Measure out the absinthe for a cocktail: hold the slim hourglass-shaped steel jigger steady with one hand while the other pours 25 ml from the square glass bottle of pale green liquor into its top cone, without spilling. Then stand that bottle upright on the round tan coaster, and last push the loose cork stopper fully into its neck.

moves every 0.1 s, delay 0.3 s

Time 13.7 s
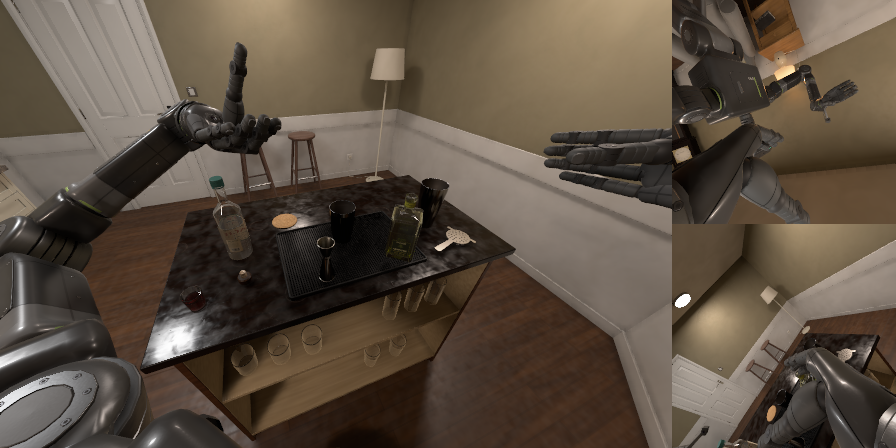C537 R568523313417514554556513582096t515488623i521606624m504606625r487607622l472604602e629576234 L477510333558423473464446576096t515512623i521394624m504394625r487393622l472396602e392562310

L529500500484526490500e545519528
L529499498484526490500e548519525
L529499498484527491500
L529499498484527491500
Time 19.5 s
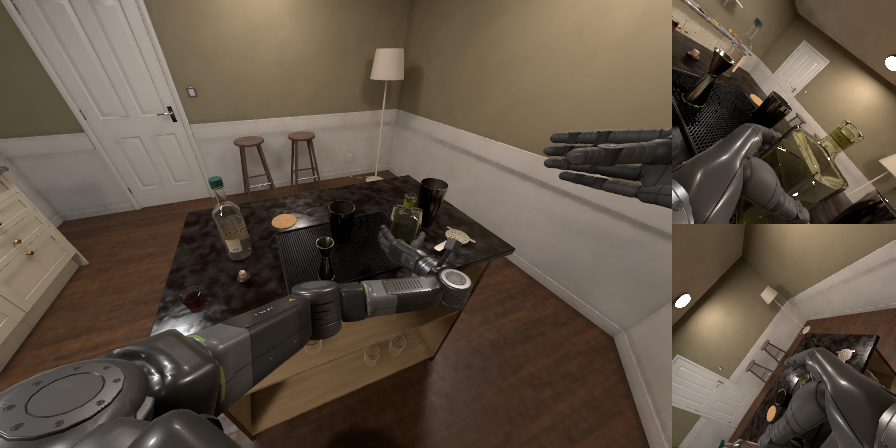C537 R565522315417514554556513582096t515488623i521606624m504606625r487607622l472604602e625576236 L548608383523512596597500476096t515508624i521393624m504399625r488398622l472399604e488601315

Lt500494500m500505500r500505500
Lt500492501i500509503m500502500r500501500l500502501
Lt500476501i500517504m500505500r500503500l500503502
Lt501462498i499523504m500509500r500505501
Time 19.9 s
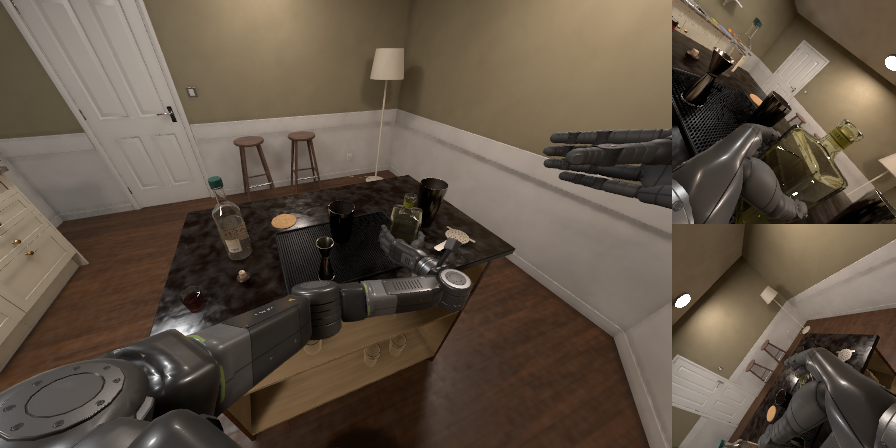C537 R565523315417514554556513582096t515488623i521606624m504606625r487607622l472604602e625576236 L548608383523512596597500476089t515502624i521394624m504403625r488403621l472402605e487601315

Lt502456495i499523503m500511500r500506501l501499500
Lm500511500r500506501l501502501
hold
Ll500503501
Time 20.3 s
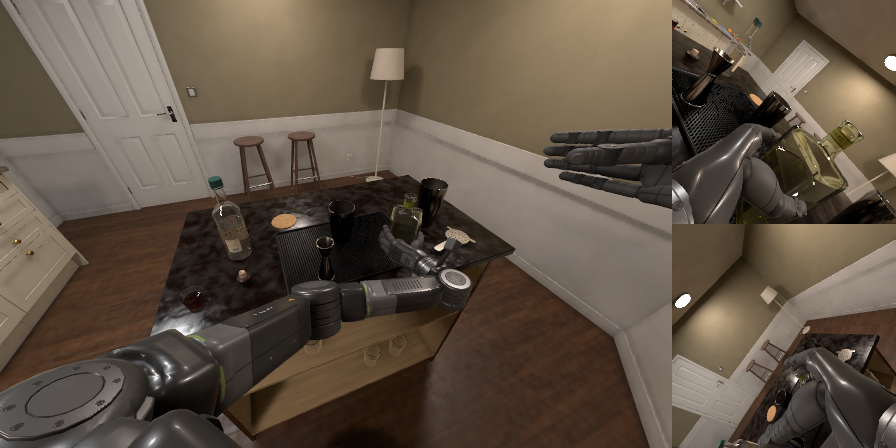C537 R565522315417514554556513582096t515488623i521606624m504606625r487607622l472604602e625576236 L548608383524512596597500476083t515501624i521400625m504405625r487404622l472403606e487601315

L499499500i500518503
hold
Ri499500500m500493500r500499500
Ri497500500m500467494r500480501l501492504
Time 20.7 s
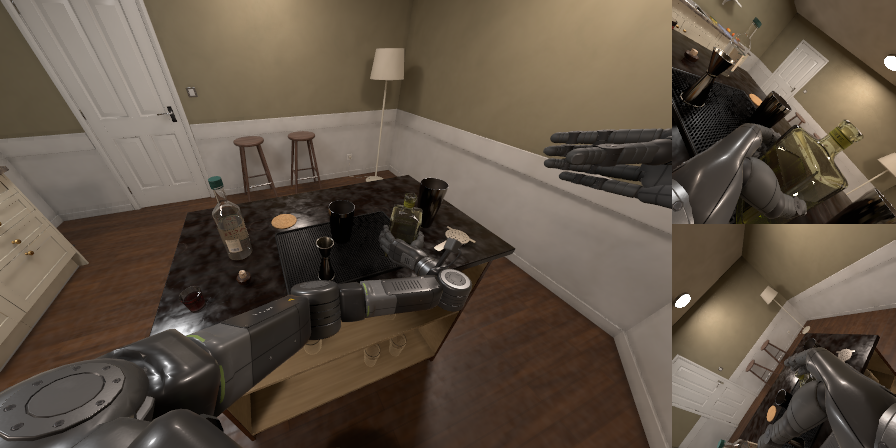C537 R565523315417514554556513582096t515488623i521606624m504606625r487607622l472604602e625576236 L548608383524512596597501476083t516500624i521401625m504405625r487404622l472403606e487601315

Ri495500500m501445473r501448487l503463506
Ri495500500m502449457r502437457l507439486
Rm502472461r502458447l506447460
Rr502486461l505473456
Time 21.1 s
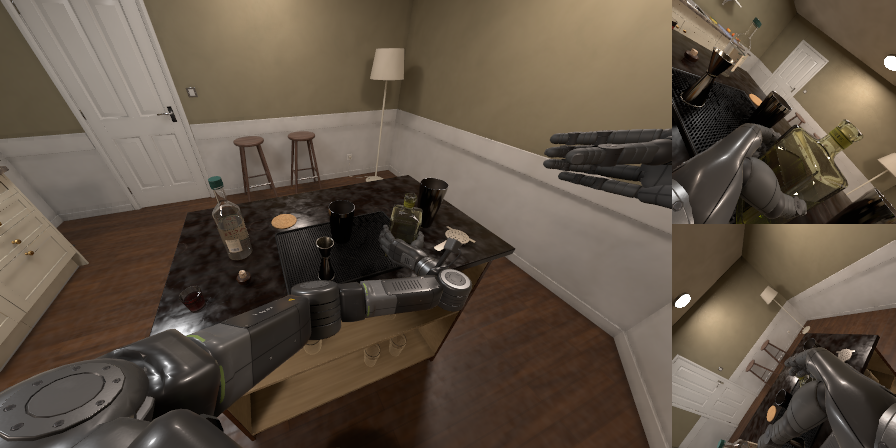C537 R565523315417514554556513582085t515488623i518605624m504571618r488582621l473591608e625576236 L548608383524512596597501476083t516500624i521400625m504405625r487404622l472403606e487601315

Rm500497492r501499487l501496474
Rm500500494r500500498l500500491
Rr500500498
Rr500501497l500500498
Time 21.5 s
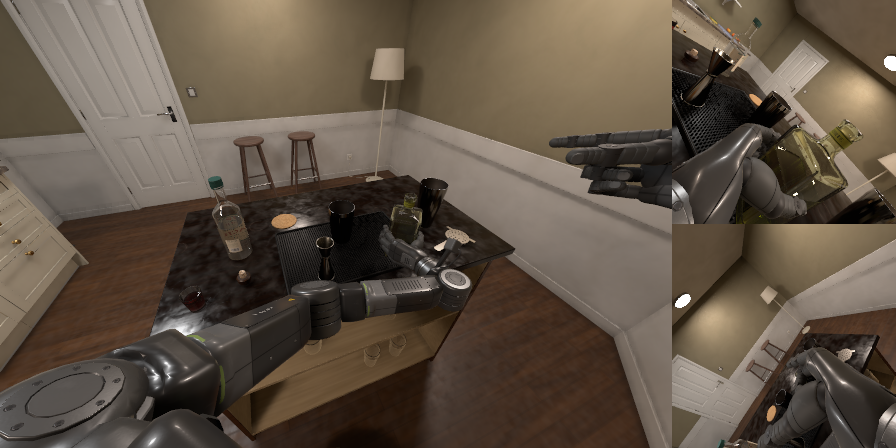C537 R565523315417514554556513582071t515488623i515605624m506543579r490540569l479538565e625576236 L548608383524512596597501476083t516500624i521400625m504405625r487404622l472403606e487601315

Rr500500498l500500498
Rt500502501i500492502r500500498l500501497
Rt500507502i500487502r500500499 L499496500
Rt500512501i500484501 L499493500e501494504
Rt500513501i500488500 L497485500500500500500
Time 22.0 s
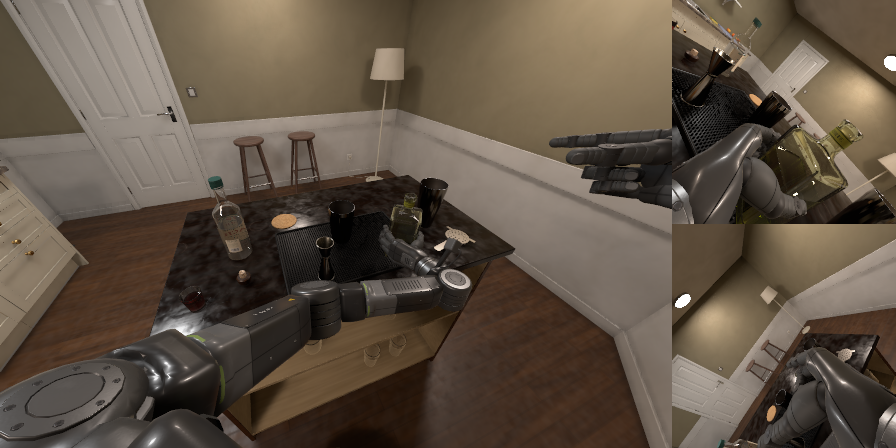C537 R565523315417514554556513582072t515488623i515605624m506544574r490540567l479539561e625576236 L548608383524512596597501476083t516500624i521400625m504405625r487404622l472403606e487601315

Rt500510500i500497500 L494476500500502501500
Ri500497500 L490464498500504501500e483501509
Rt500503498 L485455498500507502500t508457495i500517502l500504502e478506508
Rt500499500i500495500 L480448499500509503500e473509507
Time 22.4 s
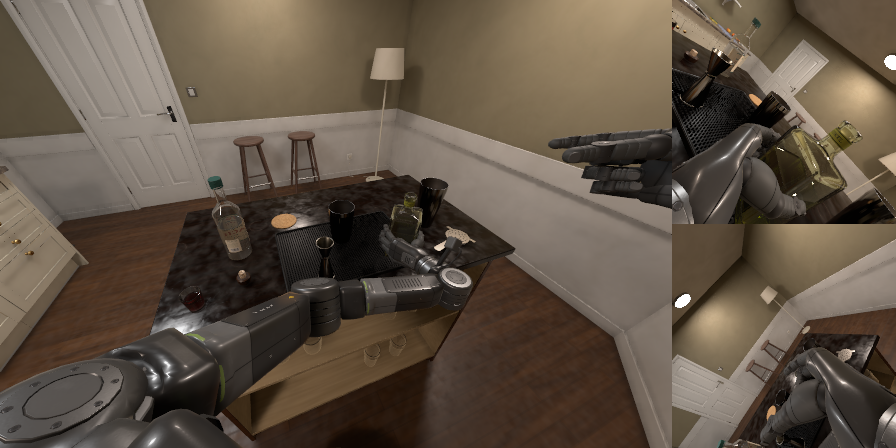C537 R565523316417514554556514582049t515501626i515587625m506544574r490540566l479539560e625576236 L548606383524513596597501476083t512501624i520400625m503405625r487404622l472402606e485599317

Rt501513500i501484499m500500498r500500498l500500498 L476444500501511504500t510456495l499500500e471510506
Rt500503500i500501500m500499500r499500500l501500500 L472445500501512505500i500515502l500502501e470508507
Rt500511499i500494499m500500499r500500499l500500499 L469447499502512506500
R496502501500499499500t499497499i499509500m500500501r500500501l500500501 L466455497504511506500l500501501e465504507
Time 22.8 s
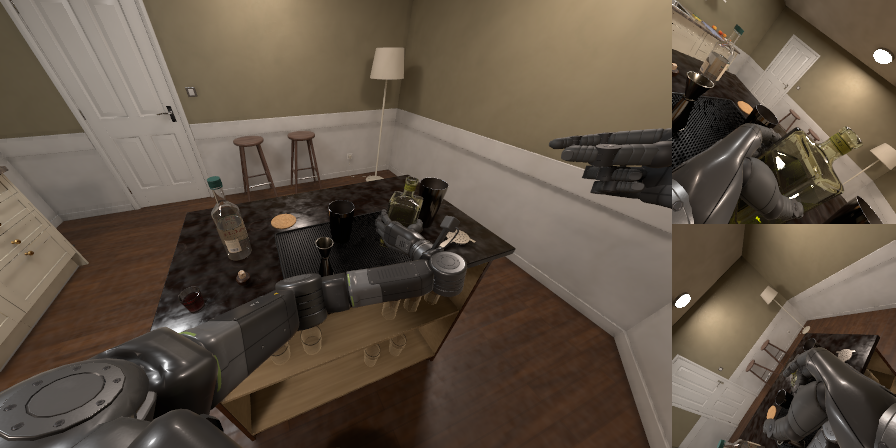C537 R565522315417514554556513582044t515504625i515584626m506544574r490540566l479539560e625575235 L542589382533516593594504466082t511501624i520402625m503405625r487404622l471402606e475603320

R492506503500499498500 L461461494507510507500t509457495l500503501e464512499
R487513508499498497500t500495500 L455474491510507508500e455515495
R482520512499496495500 L449483489513505509500l499504502e442509497
R477528517499495493500 L445491487515503510500e430504496
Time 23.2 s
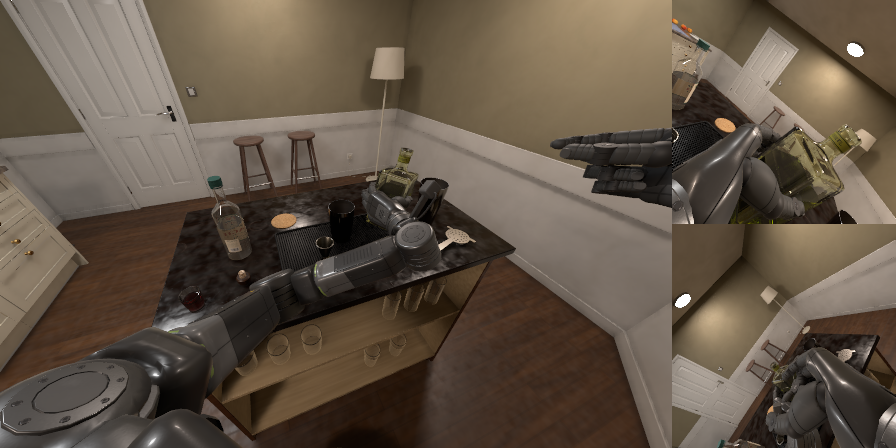C537 R565523315417515553555513582035t515512624i515581625m506544574r490540565l478539559e625576236 L531571382547518587586513451082t513500624i520401625m503405625r487404622l471402606e461605322

R472534521499494492500 L443496486516503510500e423499491
R469537523499493491500 L444500487516503510500t504456495e419493485
R468540524499493491500 L445504488515504511500e418484479
R469540524499493491500 L450509492513505512500e420475476
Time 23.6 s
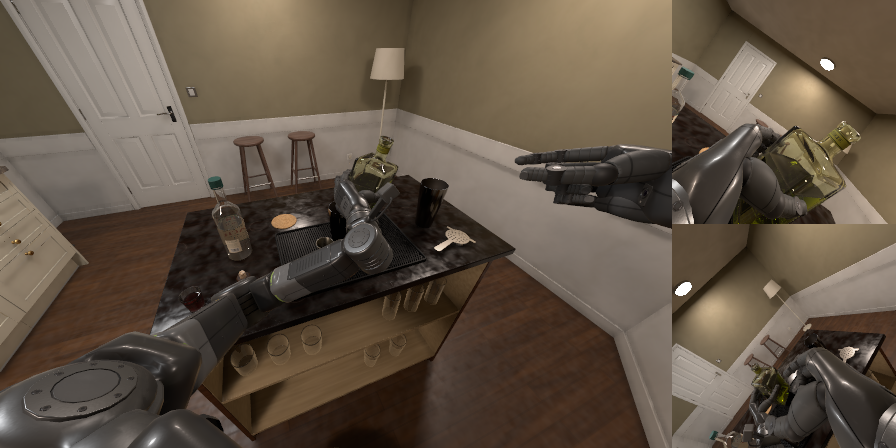C537 R557533321415522548551510585041t515508624i515586625m506544574r490540566l478539560e622581241 L511566378551511586579533449082t516501624i519402625m503405625r487405622l470404607e435608320

R469541524498493491500 L453514495510506513500e425466473
R469540523498493490500 L458522500506507515500e434457473
R469540524499493490500 L461528504504508516500e443450474
R470540524499493490500 L464532507502509517500
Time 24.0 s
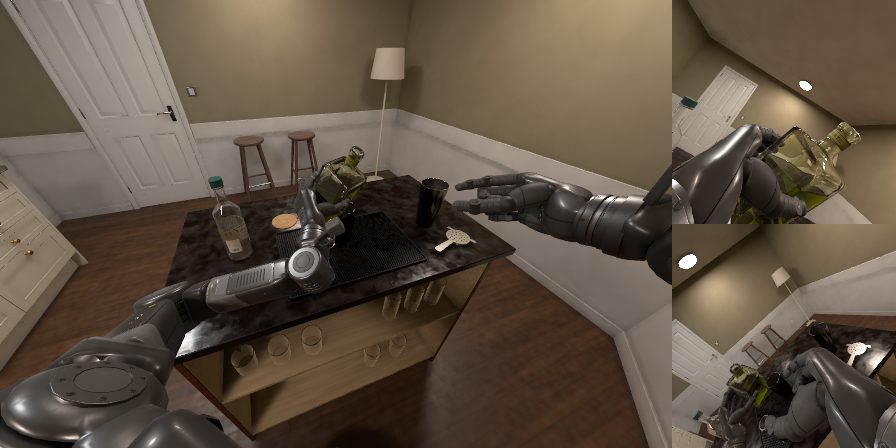C537 R548550329414533539543506590041t515508624i515586625m506544574r490540566l478539560e619587246 L493570372555504583569555452082t515501624i519402625m503406625r487405622l470404607e406599307

R470541524499493491500 L466533509501509517500
R470540523499493491500 L469532508501508518500
R470540523498493491500 L472529507502507518500t502456495l501502501
R470539523499493490500 L477521504504506517500
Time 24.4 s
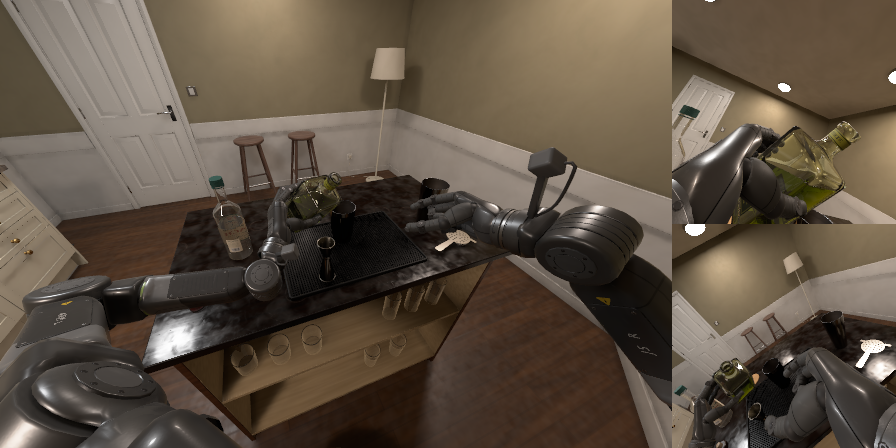C537 R536567339416546529534503594041t515508624i515586625m506544574r490540566l478539560e612591254 L478583374563515576548570447082t516501624i519402625m503406626r487406622l470404607e387579298

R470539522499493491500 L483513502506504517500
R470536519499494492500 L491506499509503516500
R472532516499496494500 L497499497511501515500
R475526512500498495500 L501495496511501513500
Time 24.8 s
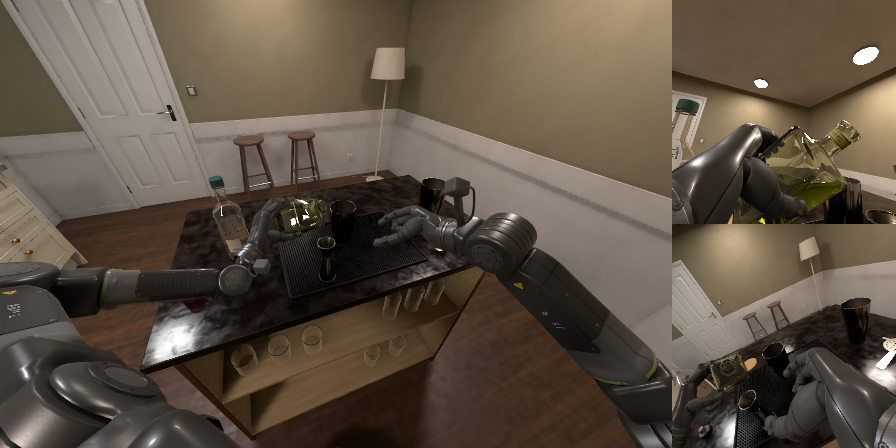C537 R523585349420557519524501597041t515508624i515586625m506544574r490540566l478539560e602593263 L468595377565529570524580445082t516501624i519402625m503406626r487406622l471404607e382568294

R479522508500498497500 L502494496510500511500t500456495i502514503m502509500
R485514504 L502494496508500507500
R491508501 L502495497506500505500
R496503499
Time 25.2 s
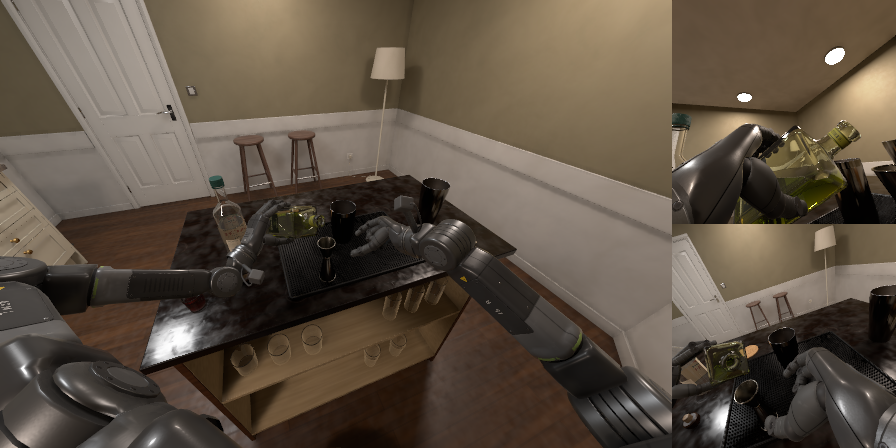C537 R512598355424564514518500598041t515508624i515586625m506544574r490540566l478539560e594594268 L467597376561532573506589455082t517501624i519402625m503406626r487406622l471405607e382567294

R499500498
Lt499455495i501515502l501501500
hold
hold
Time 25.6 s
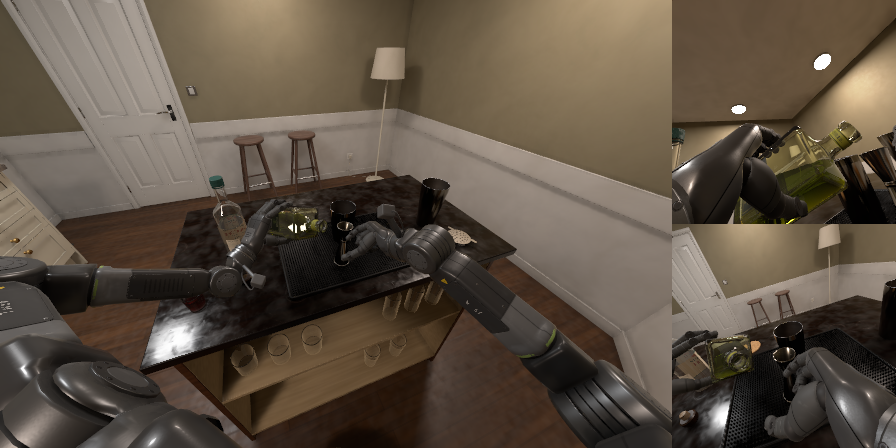C537 R509602356424564513518500598041t515508624i515586625m506544574r490540566l478539560e592595269 L467596376559532574501592460083t516502624i520401626m504406626r487406622l471405607e382567294

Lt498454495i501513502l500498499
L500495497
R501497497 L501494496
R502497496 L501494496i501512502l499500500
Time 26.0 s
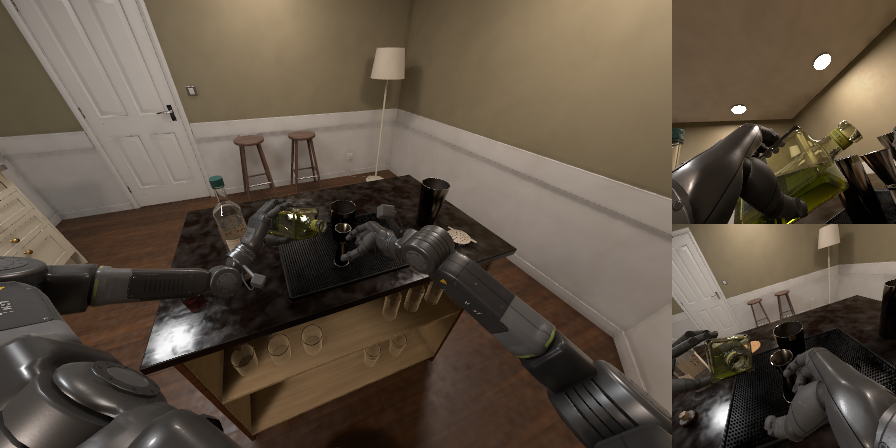C537 R509601357424564513518500598041t515508624i515586625m506544574r490540566l478539560e592595269 L467596376559532574501592460082t516502624i520403626m504407626r487406622l472406607e382567294

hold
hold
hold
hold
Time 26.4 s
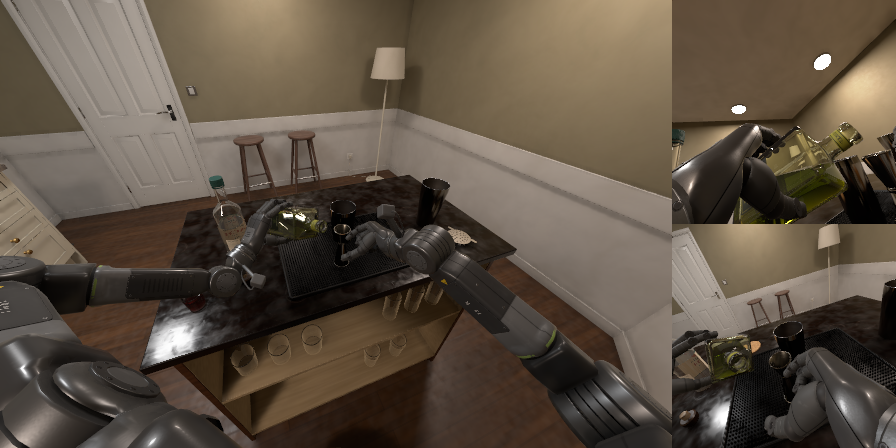C537 R509601356424564513518500598041t515508624i515586625m506544574r490540566l478539560e592595268 L467596376559532574501592460083t515502624i521403626m504407626r487406622l472405607e382567294

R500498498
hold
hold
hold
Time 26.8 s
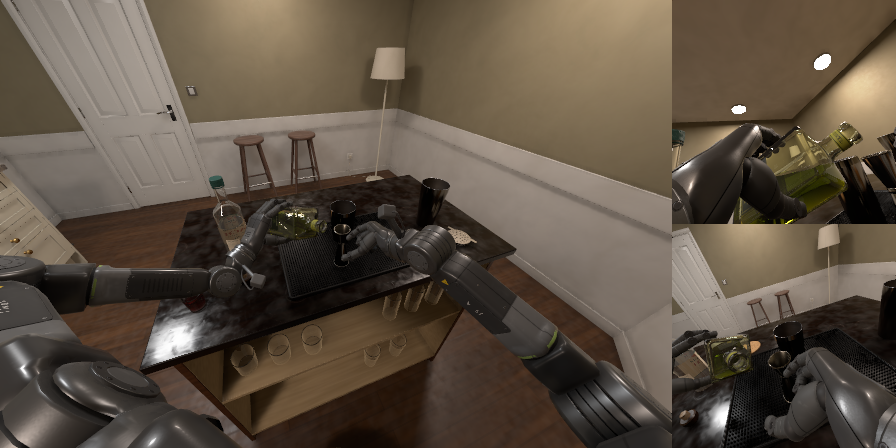C537 R509601356424564513518500598041t515508624i515586625m506544574r490540566l478539560e592595269 L467596376559532574501592460083t515502624i521403626m504407626r487406622l472405607e382567294

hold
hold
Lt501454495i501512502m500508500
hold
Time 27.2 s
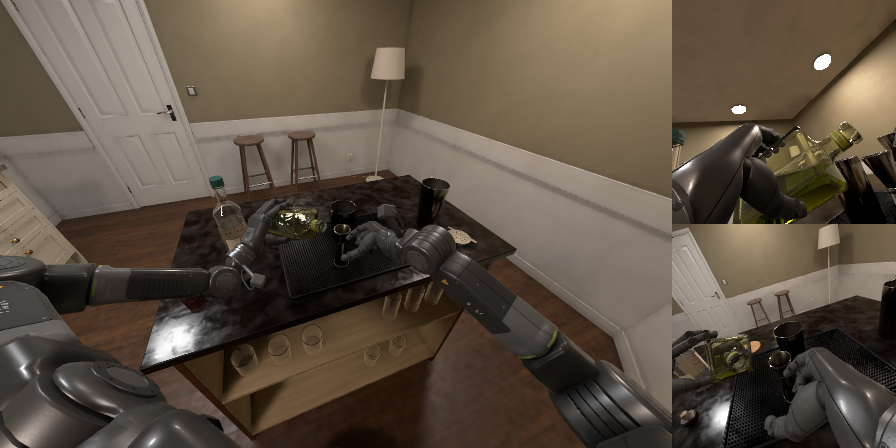C537 R509601356424564513518500598041t515508624i515586625m506544574r490540566l478539560e592595269 L467596376559532574501592460083t515502624i521403626m504407626r487406622l472405607e382567294

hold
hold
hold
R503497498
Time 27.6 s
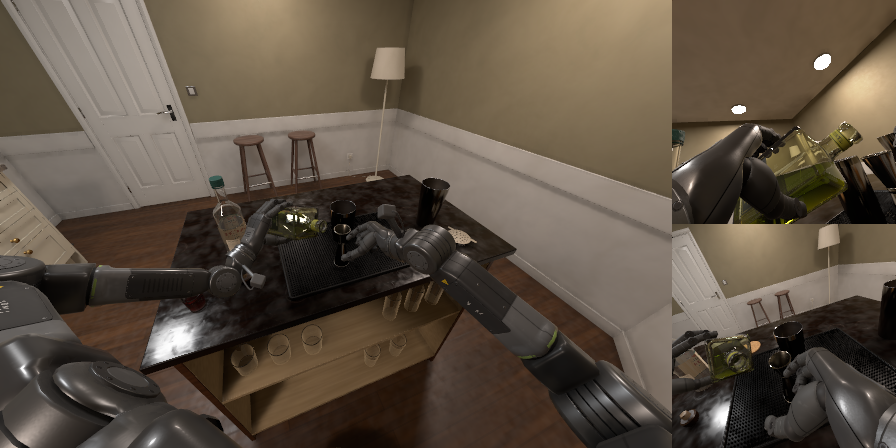C537 R509601356424564513518500598041t515508624i515586625m506544574r490540566l478539560e592595269 L467596376559532574501592460083t515502624i521402626m504406626r487406622l472405607e382567294

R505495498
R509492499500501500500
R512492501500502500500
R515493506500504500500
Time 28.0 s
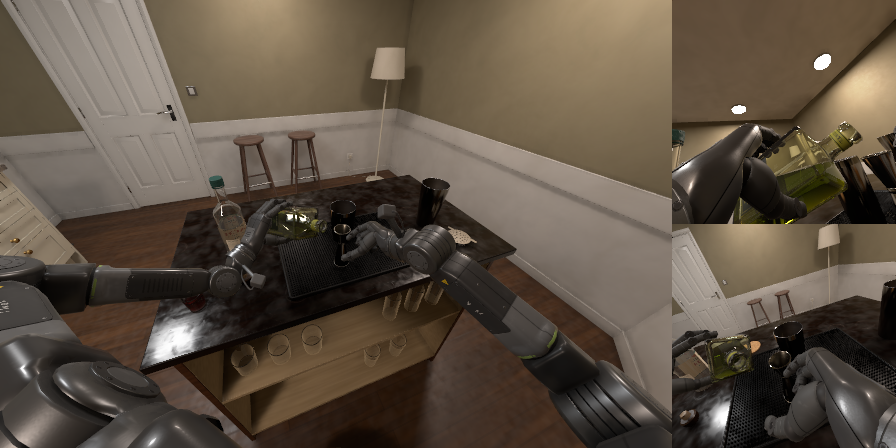C537 R509601356424564513518500598041t515508624i515586625m506544574r490540566l478539560e593595268 L467596376559532574501592460083t515502624i521402626m504406626r487406622l472405607e382567294

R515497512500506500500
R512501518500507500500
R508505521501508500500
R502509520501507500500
